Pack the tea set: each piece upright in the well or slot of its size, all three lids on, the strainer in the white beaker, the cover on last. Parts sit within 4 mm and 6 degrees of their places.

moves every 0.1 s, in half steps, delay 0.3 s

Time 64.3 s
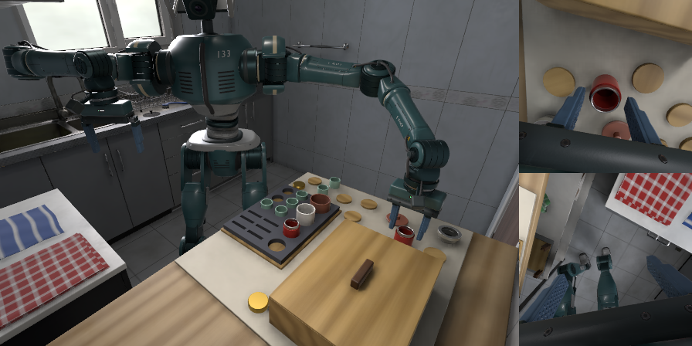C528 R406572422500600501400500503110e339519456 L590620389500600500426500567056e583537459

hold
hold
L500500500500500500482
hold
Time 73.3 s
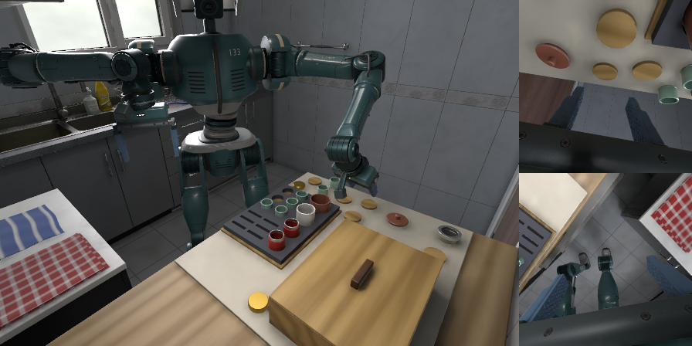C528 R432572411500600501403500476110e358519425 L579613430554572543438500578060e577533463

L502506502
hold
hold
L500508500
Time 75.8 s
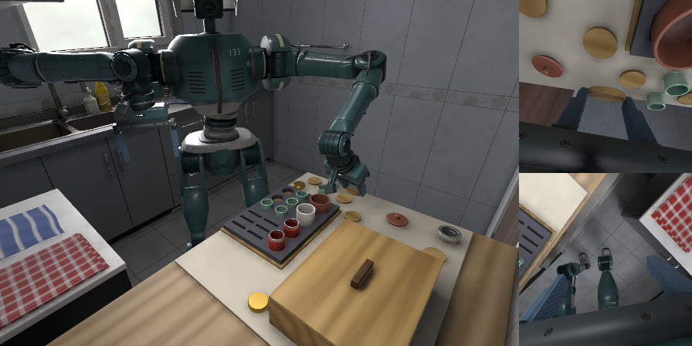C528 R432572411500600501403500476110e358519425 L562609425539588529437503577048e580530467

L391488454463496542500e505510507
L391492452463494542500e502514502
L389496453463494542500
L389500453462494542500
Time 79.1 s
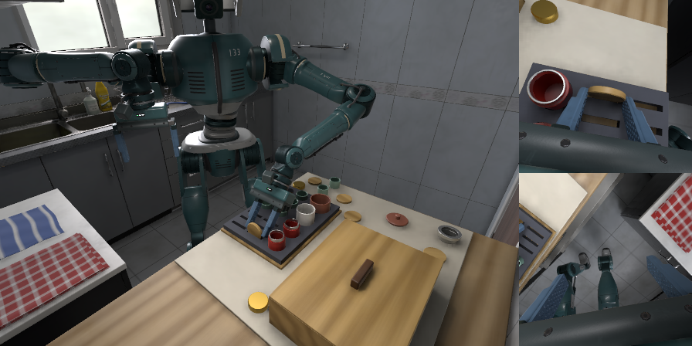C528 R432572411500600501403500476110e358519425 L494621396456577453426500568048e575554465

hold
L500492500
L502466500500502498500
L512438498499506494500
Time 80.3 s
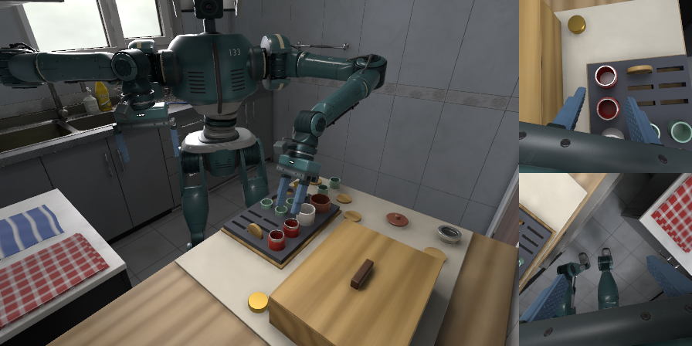C528 R432572411500600501403500476110e358519425 L517601393475589461453524585055e580533467

L620506480498540447500
L618510479497542445503e503488505
L618514479497540445500e503492505
L618516477495540446500e503494505
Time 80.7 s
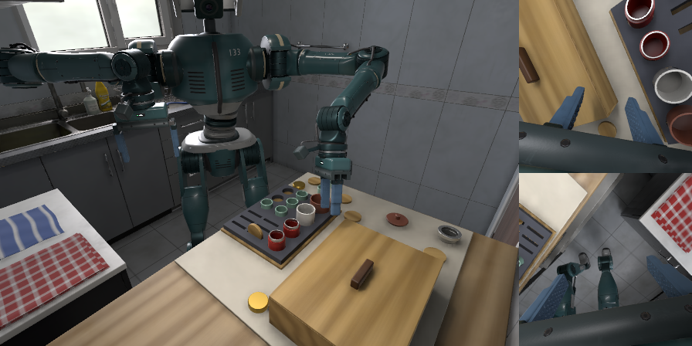C528 R432572411500600501403500476110e358519425 L547601388503593463499537593058e583528470

L616520477496540448500
L614522477498540447500
L610528478498538449500
L609532476496538450500
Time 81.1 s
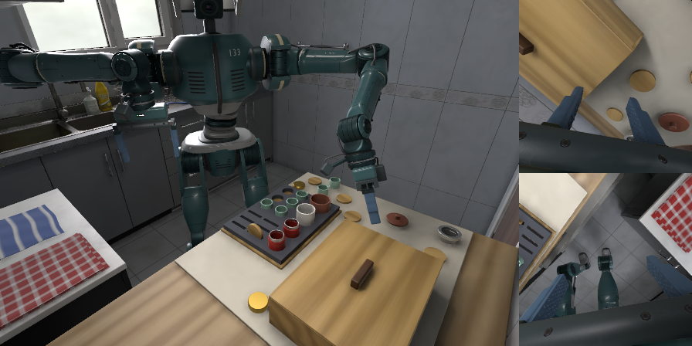C528 R432572411500600501403500476110e358519425 L573605383528585456541531586061e583527472

Re498500500 L602538478497536452500e503540504
L586544481498532458500e498546502
L559546488496522472500
L527538493497510486500
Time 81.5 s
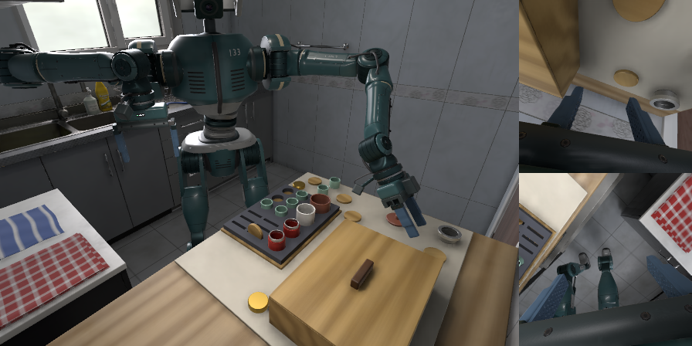C528 R432572411500600501403500476110e358519425 L596612379543571445572510569061e584532472

L507522496
hold
L498502500
L498502500500502500500
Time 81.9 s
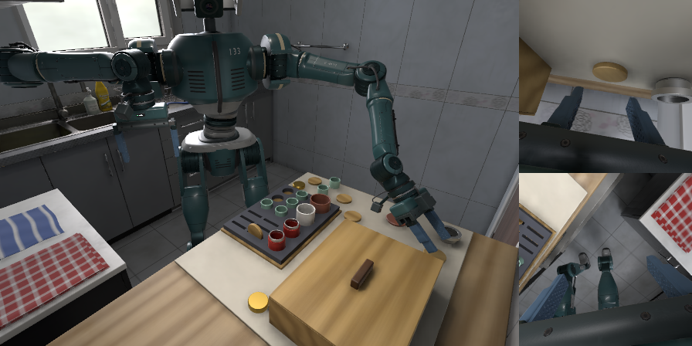C528 R432572411500600501403500476110e358518425 L605619377547564439580499561061e583538471

hold
hold
L502508500500498502500
L504520499
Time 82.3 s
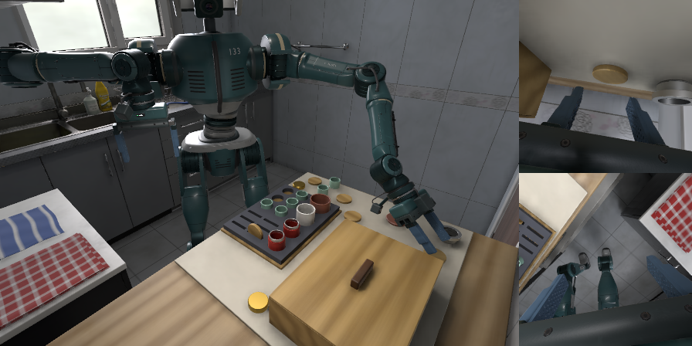C528 R432572411500600501403500476110e358518425 L604620377546564439580499560061e583539471

L502530500
L500532498
L500524500
L500510500
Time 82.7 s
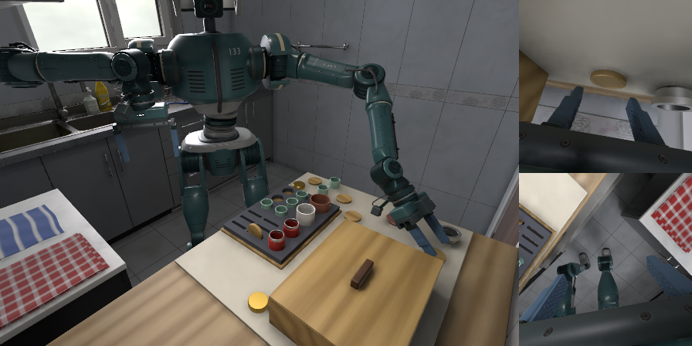C528 R432572411500600501403500476110e358518425 L605623377546565439579500561061e582542470

hold
L500500500500500500482
L500502500
hold
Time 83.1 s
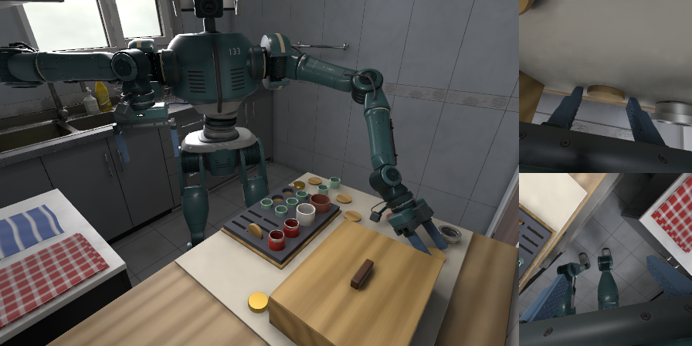C528 R432572411500600501403500476110e358518425 L605627377546565439579500561061e581544469

hold
L498496500
L496474501500500502500
L490450502501496504493
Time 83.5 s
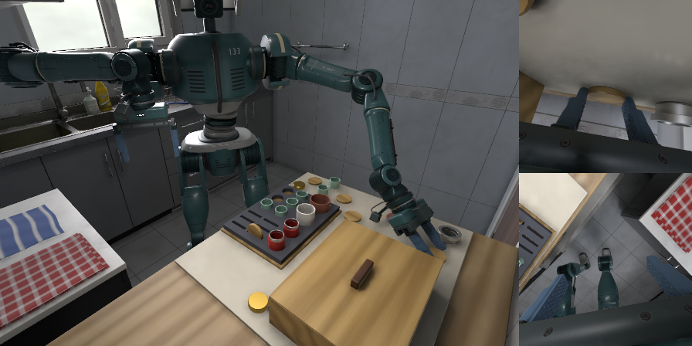C528 R432572411500600501403500476110e358518425 L605627377546565439579500561049e580544469

L469434510501490514500
L446428517501482524500
L425434521502476530500
L411448524503472536500
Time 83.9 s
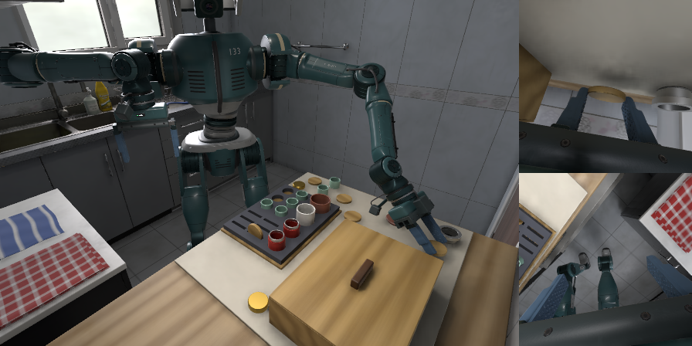C528 R432572411500600501403500476110e358518425 L603620377546566441578502562048e582540471

Re500502500 L403462527502470540500e503472504
Re500504500 L400470528502468542500e500478498
L396478529505466544500e497488496
L393482527503466546500e494492491
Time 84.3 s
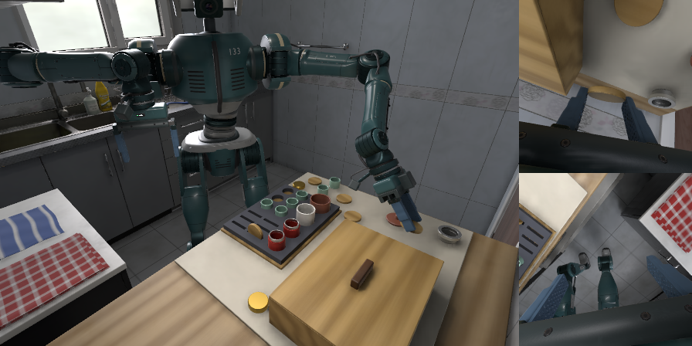C528 R432572411500600501403500476110e358519425 L583605383537578450559521578048e585529475

L393486527503466544500
L389488528503466544500
L389492528503466544500
L389496528503466544500
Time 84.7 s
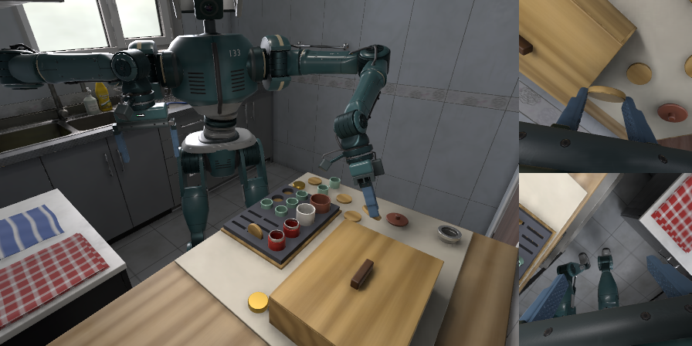C528 R432572411500600501403500476110e358519425 L560601389521589459528535589048e585527474

L389500526503466546500
L391502524503468546500
L391504526501468545500e491514487
L391506526501466545500
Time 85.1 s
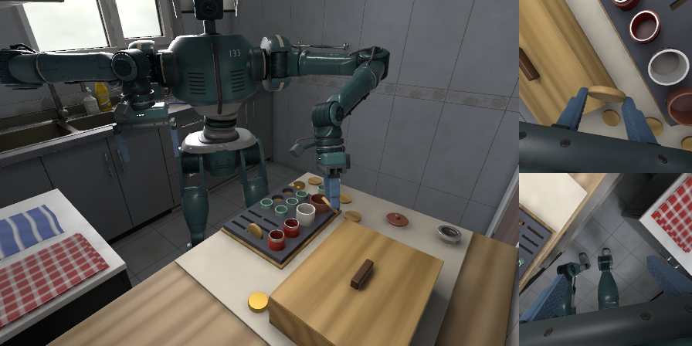C528 R432572411500600501403500476110e358519425 L536599395500593463492536593048e583530471

L393510523503466544500
L393514523503466544500
L396518523502466542500
L398526520502468542500
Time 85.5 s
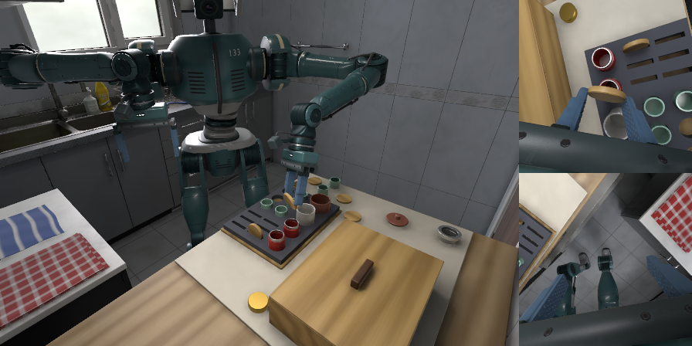C528 R432572411500600501403500476110e358519425 L512601400478590462457526587048e581535468

L408538518500470539500
L422546518500474533500
L449548512500484522500
L476542505500492512500
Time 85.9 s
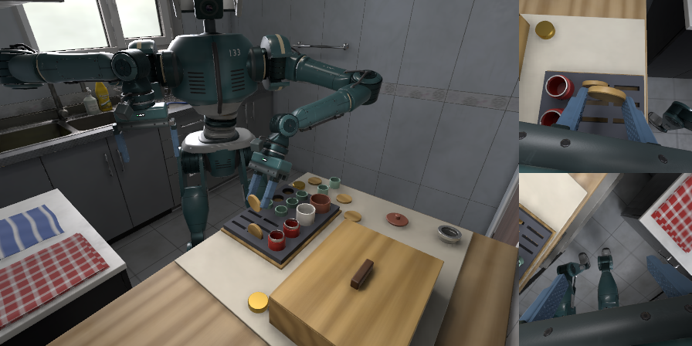C528 R432572411500600501403500476110e358519425 L489607405461581455432508573048e576548465

L494526501
hold
hold
hold
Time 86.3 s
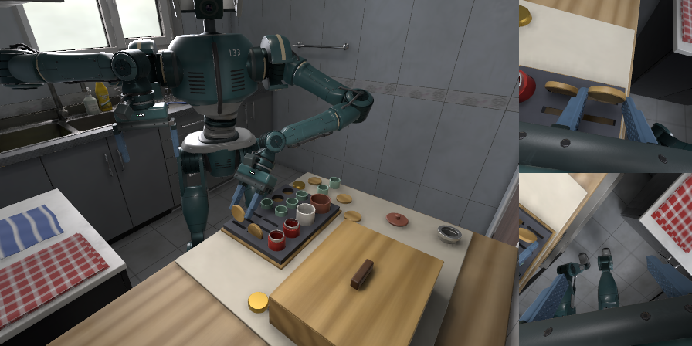C528 R432572411500600501403500476110e358519425 L482615406456576452426499567048e573558465

L500502500
L500504498500498500500
L500508498
L500510500500498500500
L500510500e498500498
L500510500
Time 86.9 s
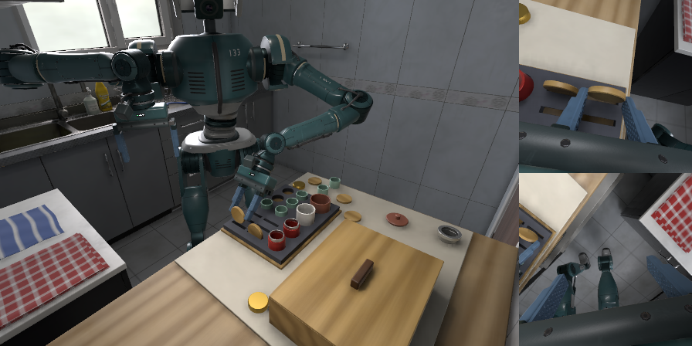C528 R432572411500600501403500476110e358519425 L482615406456576452426499567048e573559465

L500510500
L500512500
L500510500
L500510500
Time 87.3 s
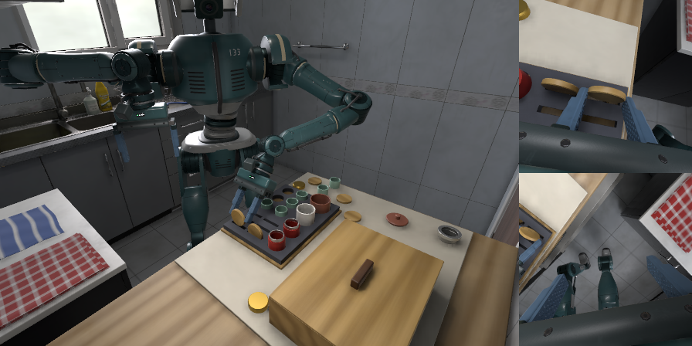C528 R432572411500600501403500476110e358519425 L482618406457576452425499566048e572559465

L500510500
L500508500
L500504500
hold
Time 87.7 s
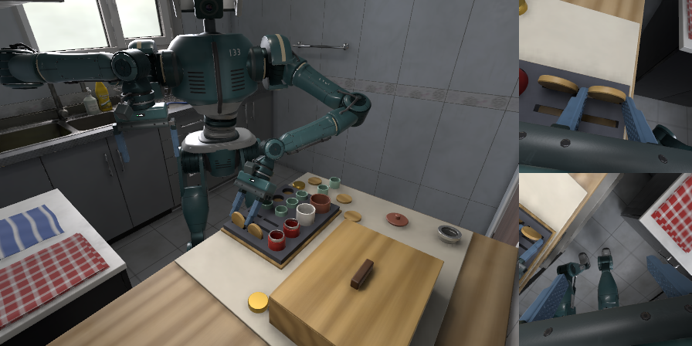C528 R432572411500600501403500476110e358519425 L482620406457576452425499566048e572560465

hold
L500502500500500500510
L500502500500500500504
hold
hold
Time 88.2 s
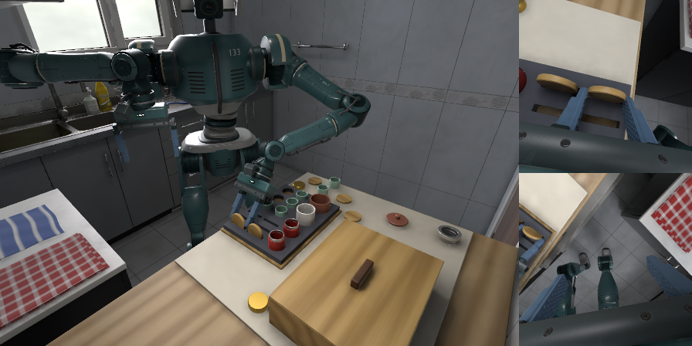C528 R432572411500600501403500476110e358519425 L482621406457576452425500566048e572561466

L502486500
L502458500
L515442515513490502500
L543450542533476504500e533452514
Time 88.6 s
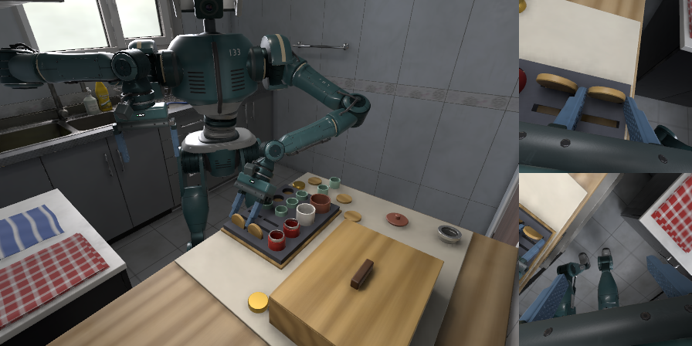C528 R432572411500600501403500476110e358519425 L482621406457576452425500566052e572560466

L563466563548464507503e543452530
L573484571553460508500e543464544
L574496575556458507500e543472551
L574500575556458507500e537476554
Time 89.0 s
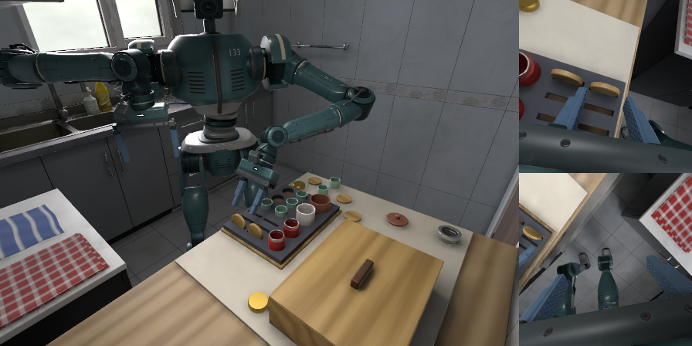C528 R432572411500600501403500476110e358519425 L489610412460582459418488556052e578552469

L572502575556458507503
L574506577558456507500
L572508575558458507500
L572508573557458509500
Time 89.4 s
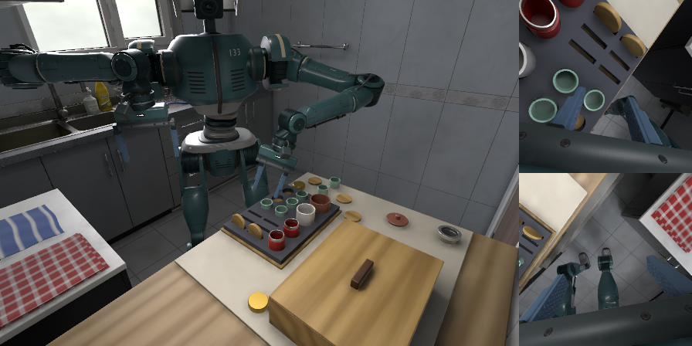C528 R432572411500600501403500476110e358519425 L505609428464592484407467518058e587546481

L572510575557456509500
L570512576556458507500
L570512574558458507503
L569512572556458507500
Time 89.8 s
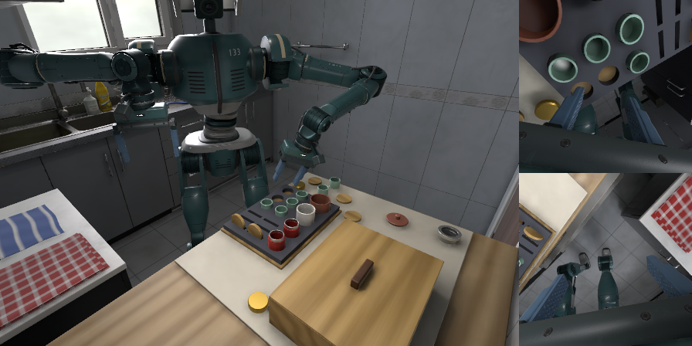C528 R432572411500600501403500476110e358519425 L520610445459590511411463472058e592543496

L567516570555460508500
L564520565552462506500
L553524553546468505500
L536528536531478504500
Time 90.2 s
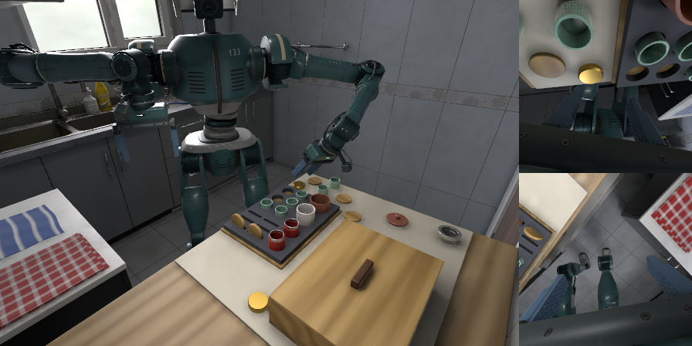C528 R432572411500600501403500476110e358519425 L536613461446578532429479433061e594541508

L518524519516488501500
L507512507
hold
L500500500
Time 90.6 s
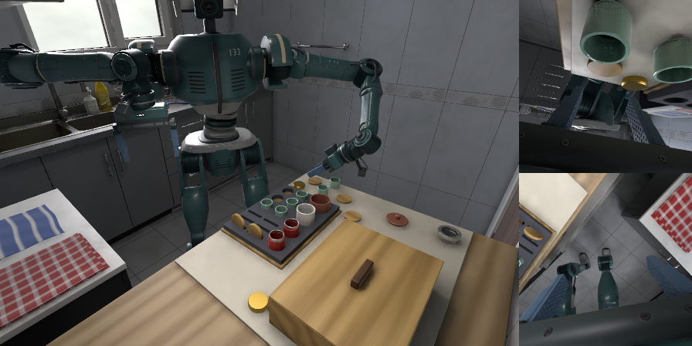C528 R432572411500600501403500476110e358519425 L545619471435565541446499416061e594542511

hold
L500504498
L500514498
L500524498
L500532498
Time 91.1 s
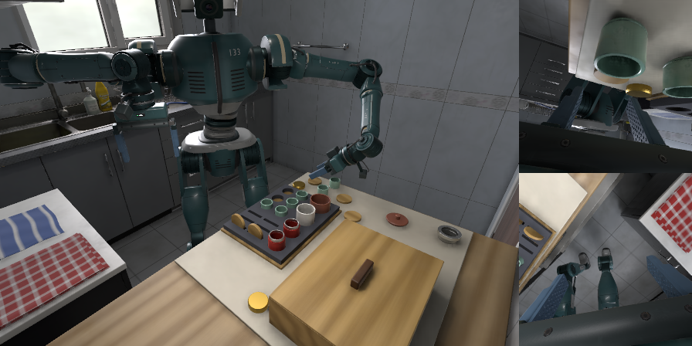C528 R432572411500600501403500476110e358519425 L546619472435564541446500416061e594542511

L500530500
L500518500
L500508500
hold
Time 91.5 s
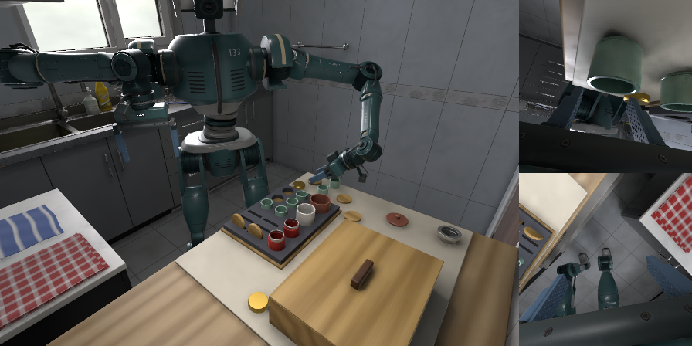C528 R432572411500600501403500476110e358519425 L546625471435564541446500416061e593545508

L500502500500500500482
hold
hold
hold
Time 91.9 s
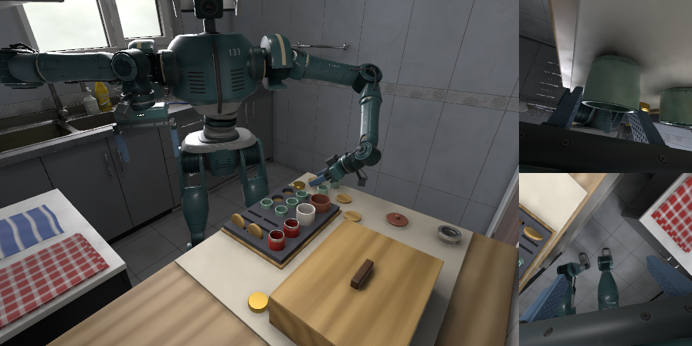C528 R432572411500600501403500476110e358519425 L546627471435564541446500416061e593546508

L500500500
L500500500500500500493
L495490497496504499504
L487470488489508498500
L475460474477518496500
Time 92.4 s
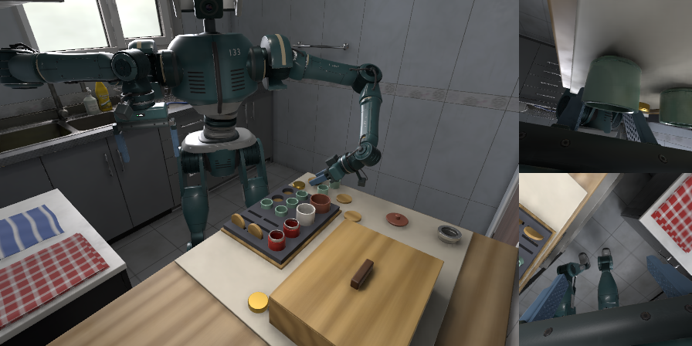C528 R432572411500600501403500476110e358519425 L546627471435564541446500416048e593546508

L457464458462530495500e501486485
L446472445452538495500e498492472
L444476442448540494500e498496472
L441480440446540494500
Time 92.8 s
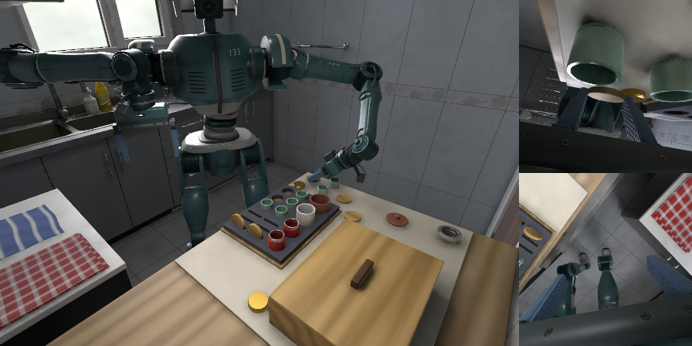C528 R432572411500600501403500476110e358519425 L542621467441571539438490422048e594543507

L441482438448540494500
L438484437448540494500
L438484435446540494500
L438486435446540494500
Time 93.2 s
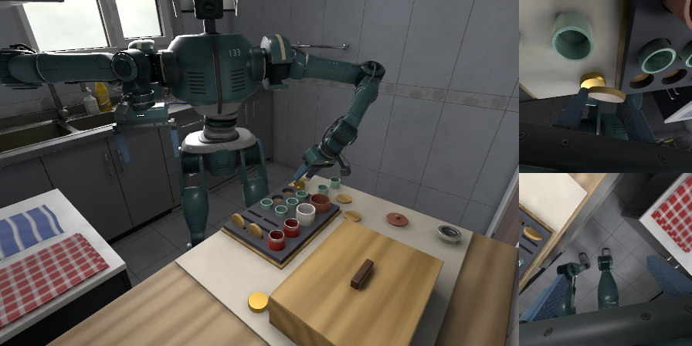C528 R432572411500600501403500476110e358519425 L529616454455586523417469454048e593543500

L438486435446540494500
L436488435446542494500
L436490435446540494500
L436492435445540492500e476514452
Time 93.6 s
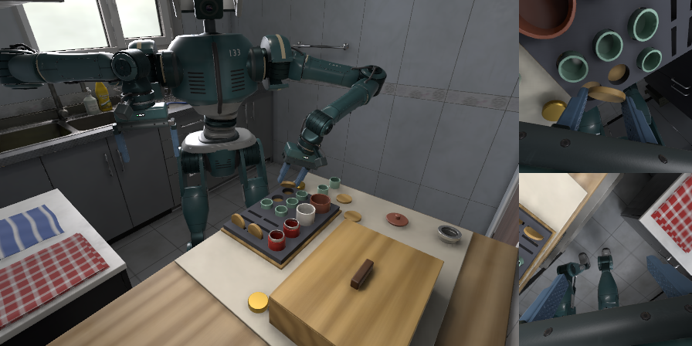C528 R432572411500600501403500476110e358519425 L515612440463593499407463496048e590546489

L436494435445540492500e472516453
L437500437448540494500e471522459
L437508441450540494500e471530465
L449520451458532494500e475532474
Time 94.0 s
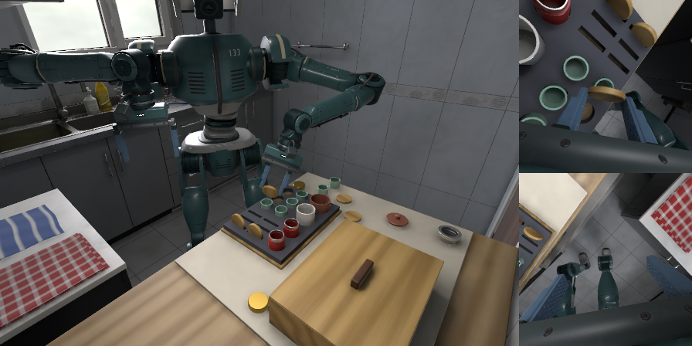C528 R432572411500600501403500476110e358519425 L501610425464589472411476539048e584549477

L469532469473520497500e481530487
L487530486487510498500
hold
hold
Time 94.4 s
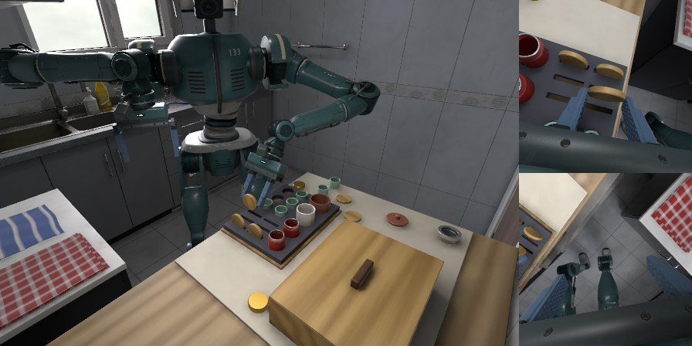C528 R432572411500600501403500476110e358519425 L488612413457578454425498566048e578555471

L502502500500498500500
hold
hold
hold
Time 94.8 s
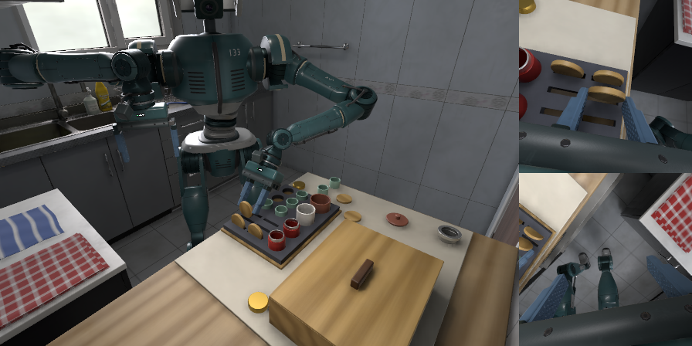C528 R432572411500600501403500476110e358519425 L488615412456576452427500568048e578557471

L500504500
L500508500
L500510500
L500510500
L500510500
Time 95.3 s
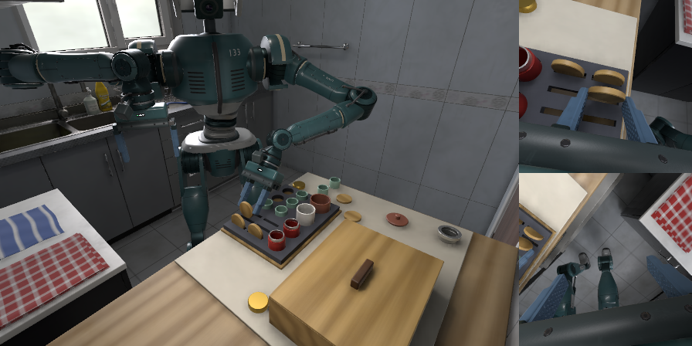C528 R432572411500600501403500476110e358519425 L488616412457576452426500567048e578557471

L500510500
L500510500
L500510500
L500508500
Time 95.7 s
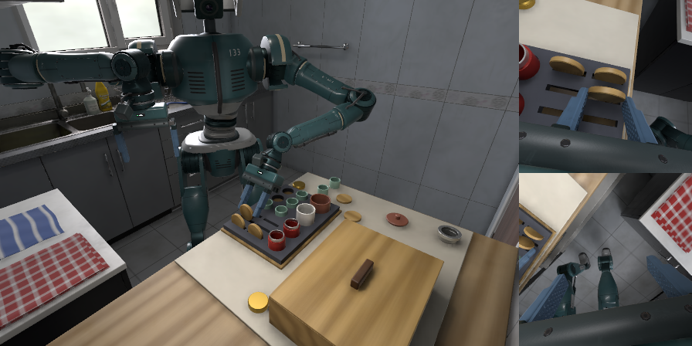C528 R432572411500600501403500476110e358519425 L488617412457576452426500568048e577558472

L500508500
L500508500
L500508500
hold
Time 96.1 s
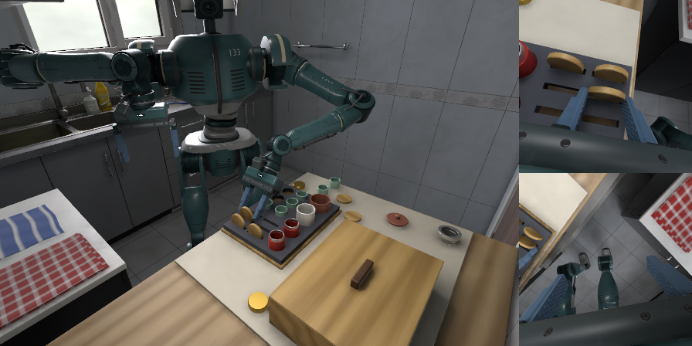C528 R432572411500600501403500476110e358519425 L488620412457576452426500568048e577559472

hold
L500502500500500500510
L500502500500500500505
hold
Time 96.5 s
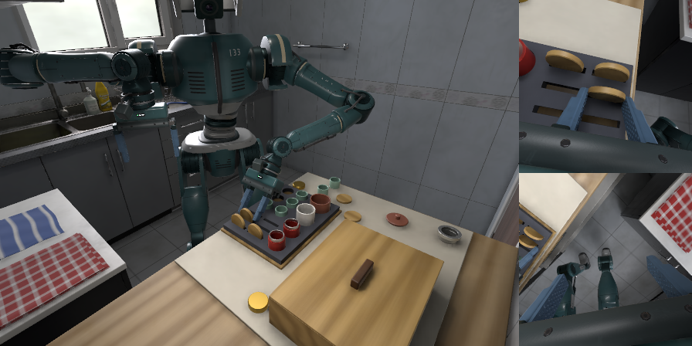C528 R432572411500600501403500476110e358519425 L488621412456576452426500568048e577560472

hold
L502492500
L502466500
L510444500507492503500
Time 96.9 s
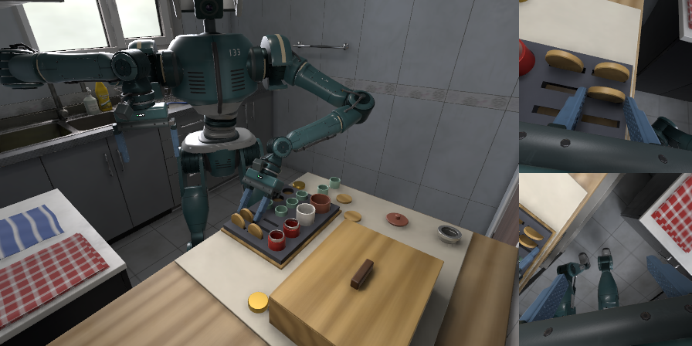C528 R432572411500600501403500476110e358519425 L488621412456576452426500568053e577560472

L535442503522478510500e524452507
L556452505536466515500
L566466505542458518500
L571478506546456517503
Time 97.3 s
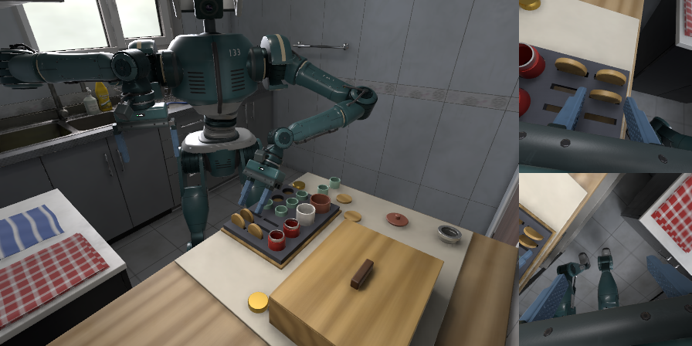C528 R432572411500600501403500476110e358519425 L491611413458578455421493561053e580554473

L573484506547456519500
L573488508547454519500
L573492508547454519500
L571494506547456519503
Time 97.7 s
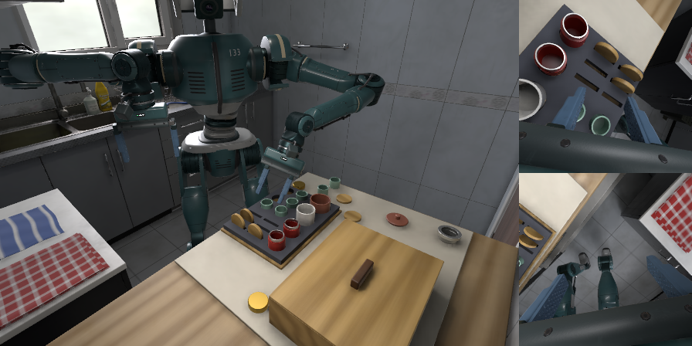C528 R432572411500600501403500476110e358519425 L507605414459586469410466526056e586547480

L571496506547454519500
L569498507547456519500
L571498506547454519500
L571500506547454519500e504494509
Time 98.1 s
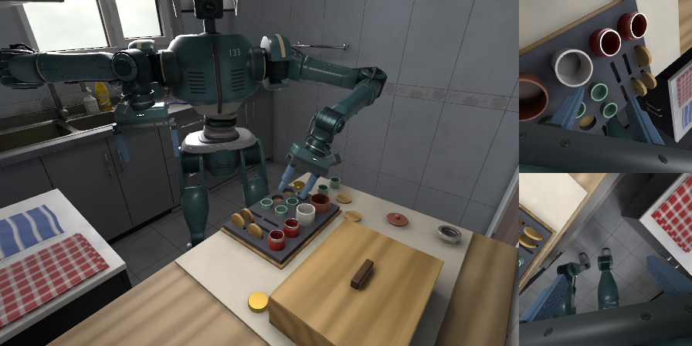C528 R432572411500600501403500476110e358519425 L523604416454587485415451479059e589544487

L571504506547456519500e503494505
L570508504547456519500
L568510503547456519500
L568514503546456517500
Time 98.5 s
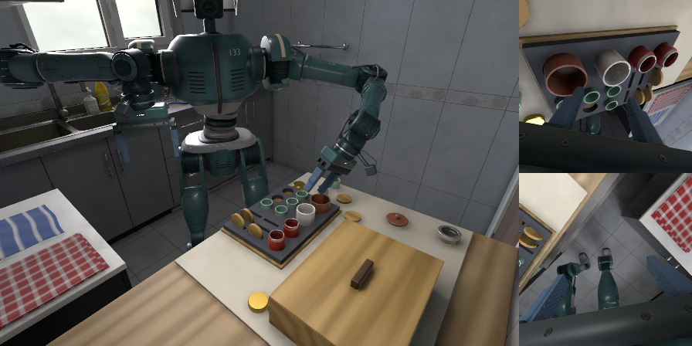C528 R432572411500600501403500476110e358519425 L537604417445583496434454440059e590543489

L568520503546456517500
L566528503544458518500
L562540502540460517500
L547548501533468512500
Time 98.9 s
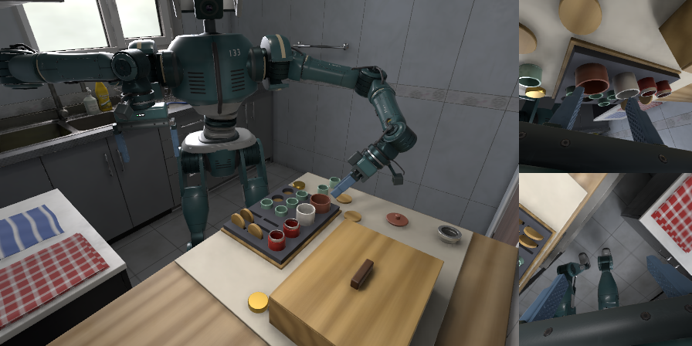C528 R432572411500600501403500476110e358519425 L552607418433574503466474410059e590544489

L529550500520480506500
L512540498507492503500
L504522499
L502504500500500500500
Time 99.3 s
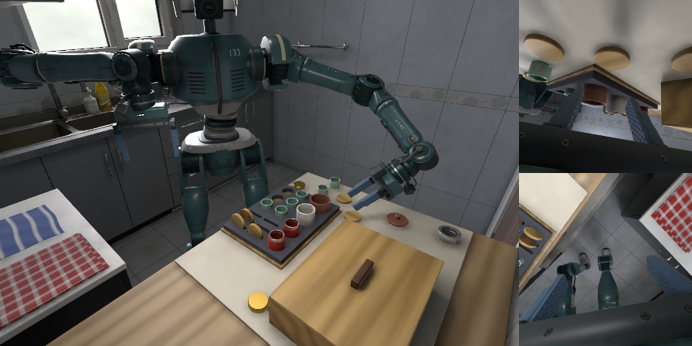C528 R432572411500600501403500476110e358519425 L564617418424565503495499400059e586551483

hold
L500500500
L500504500
L500512500502500498500
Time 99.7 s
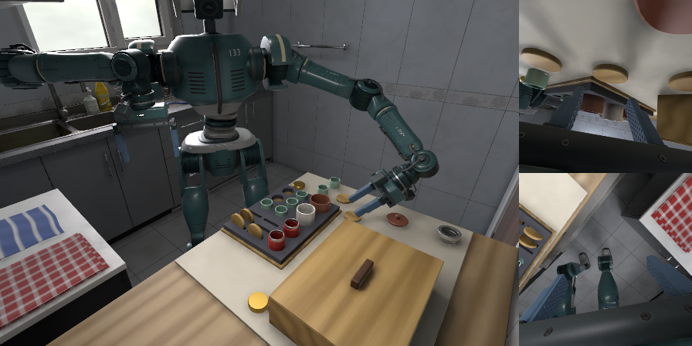C528 R432572411500600501403500476110e358519425 L565620418423564503496500400059e585553482

L500522500
L500532500
L500532500
L500520498
